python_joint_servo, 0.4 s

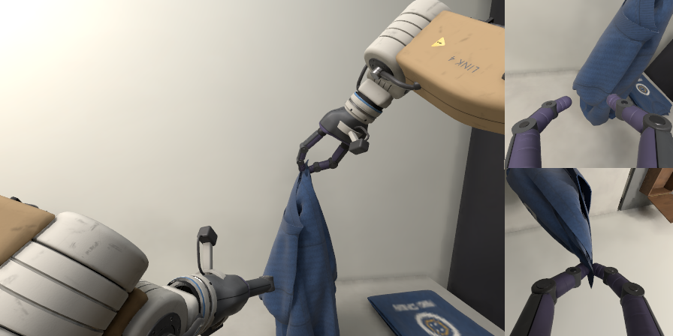R joints 141 1 -137 23 -64 69 49, 572 -181 560, 53 41 -74, -6 89 45, 0, tips 0 -7 147, 0 9 148. L joints 140 4 -111 120 -49 -29 -71, 450 -33 373, 77 -45 -45, -34 -89 30, 45, tips 0 31 146, 0 -30 147. Torso joints 504. Base. Head -6 9. Camera 114 -10 632, 98 -10 -16, -10 -100 0
right.servo_j([2.458, 0.025, -2.384, 0.405, -1.118, 1.210, 0.851])
right.gripper.move(0.000)
right.move_thumb(0.000, -0.007, 0.147)
right.move_index(0.000, 0.009, 0.148)
left.servo_j([2.445, 0.061, -1.930, 2.094, -0.855, -0.510, -1.234])
left.gripper.move(0.045)
left.move_thumb(0.000, 0.031, 0.146)
left.move_index(0.000, -0.030, 0.147)
torso.move(0.504)
base.move(0.000, 0.000, 0.000)
head.move(-0.099, 0.152)

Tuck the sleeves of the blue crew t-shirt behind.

right.servo_j([2.454, 0.029, -2.450, 0.430, -1.011, 1.278, 1.088])
right.move_thumb(0.000, 0.027, 0.125)
right.move_index(0.000, -0.037, 0.112)
left.servo_j([2.454, 0.071, -1.940, 2.079, -0.788, -0.532, -1.366])
